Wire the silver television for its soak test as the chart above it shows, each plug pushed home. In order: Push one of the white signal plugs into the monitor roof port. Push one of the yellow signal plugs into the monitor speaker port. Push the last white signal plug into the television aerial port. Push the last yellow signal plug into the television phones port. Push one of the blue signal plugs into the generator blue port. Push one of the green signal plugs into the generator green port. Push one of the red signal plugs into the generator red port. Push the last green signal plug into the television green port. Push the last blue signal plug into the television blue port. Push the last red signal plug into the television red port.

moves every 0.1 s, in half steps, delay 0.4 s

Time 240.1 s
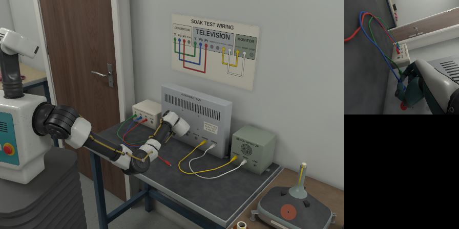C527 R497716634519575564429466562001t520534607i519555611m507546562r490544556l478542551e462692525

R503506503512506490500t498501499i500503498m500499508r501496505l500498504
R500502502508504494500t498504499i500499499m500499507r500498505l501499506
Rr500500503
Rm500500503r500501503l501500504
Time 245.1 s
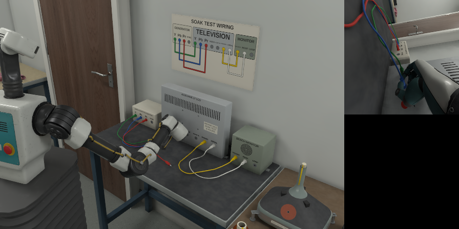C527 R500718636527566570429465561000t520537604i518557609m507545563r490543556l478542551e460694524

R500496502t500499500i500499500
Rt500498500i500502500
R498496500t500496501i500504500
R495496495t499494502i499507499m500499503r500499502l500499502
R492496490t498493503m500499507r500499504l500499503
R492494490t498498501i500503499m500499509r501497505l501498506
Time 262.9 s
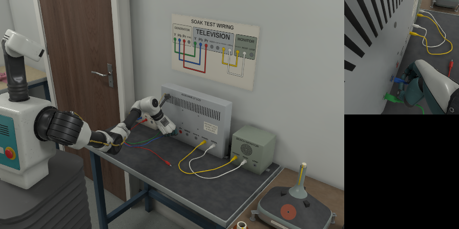C527 R498719633509583556570534437000t517537605i518557608m506544564r490541557l478541552e431687557

R510492512528498529500t506521486i506476482r499501499
R506492508528498531500
R506492510525500526500
R506492510507500506500
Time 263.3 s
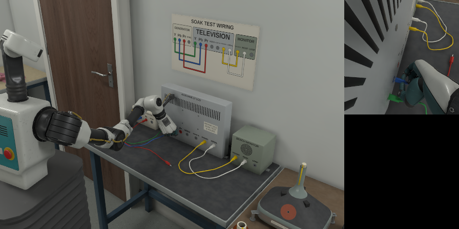C527 R498719635502579561563547438000t516537605i518557608m506545563r490542556l478542551e434684558

R506492512487498483500
R505492513478498470500
R505492513476498468500
R505492513476500468500
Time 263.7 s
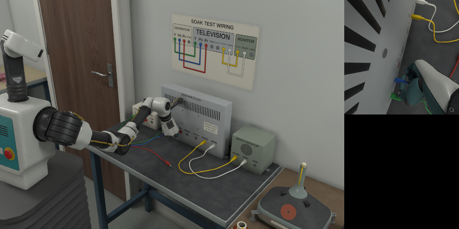C527 R498718636489568573552566446000t516537605i518557608m506545563r490543556l478542551e439687554

R505492513478500470500
R505492513486498480500
R506492512494498490500
R501492504
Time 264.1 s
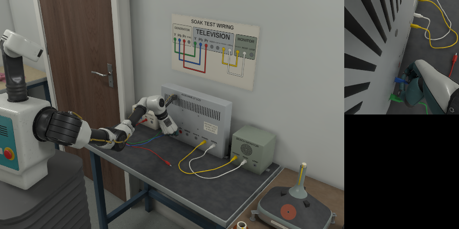C527 R498719635504580560564544437000t516537604i518557608m506545563r489543556l478542551e434683559

R497494497
R495494497
hold
hold
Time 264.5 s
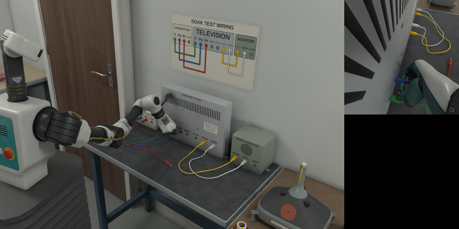C527 R499719635510584554567534434000t516537604i518557608m506545563r489543556l478542551e432682560

Rt503517489i504481487
Rt501506497i502493497
Rt500499500i500501500
Rt500497500i499503500
Rt500495500i499504499
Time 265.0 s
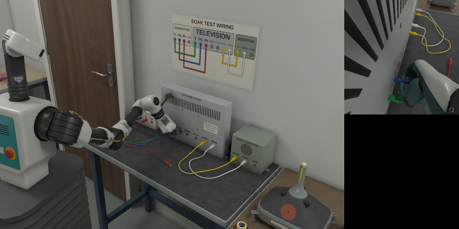C527 R498719635510583554567534435000t517537605i518557608m506545563r489543556l478542551e431684559

Rt500491502i499507499m500499505r500500503l501498503
Rt500495501i499507499m500499506r500499504l500499503
Ri499504500m500500507r500498507l500499504
R499494496t501501500i499500500m500500506r500499504l500499502
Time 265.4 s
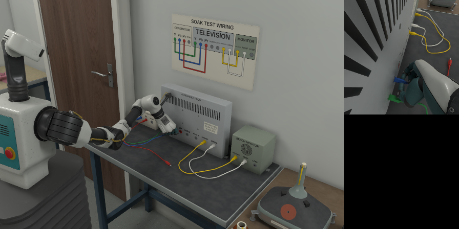C527 R498718635510583554567534435004t517534605i518560609m506545563r489543556l478542551e431684559

R499490494i500498500m500500505r500500504l501498504
R498482489r500500502
R490472479m500500502r500500502l501499503
R485462468r500500502
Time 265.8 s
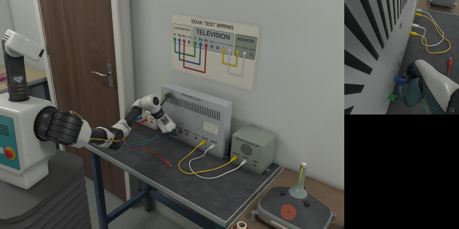C527 R498718635510583554568534435012t517529606i517566608m506544569r490541561l478541555e431684559

R477462458497496497500l500500502
R474464453493490496500r500500501
R480474452487482495500r500499501
R489482457480476496500
